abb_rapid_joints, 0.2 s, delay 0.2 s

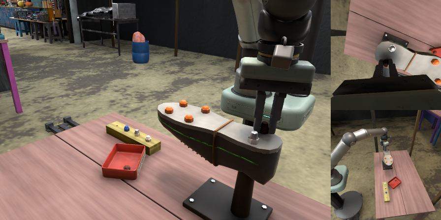R joints -1 42 40 72 -27 75 -165, 603 242 217, 0 0 -100, 43 -90 0, 15. Torso joints 450. Base. Camera 1050 372 430, -71 -59 -40, -64 77 2
MoveAbsJ [-0.5,42.3,39.9,71.9,-26.6,74.6,-165.4], vmax, fine, tool0;
g_MoveTo 14.9;
Set_torso [449.6];
Set_base [0.0,0.0,0.0];

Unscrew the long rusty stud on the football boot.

MoveAbsJ [-0.9,42.1,39.2,71.9,-26.1,74.4,-162.6], vmax, fine, tool0;
g_MoveTo 26.9;
Set_base [0.0,0.2,0.0];
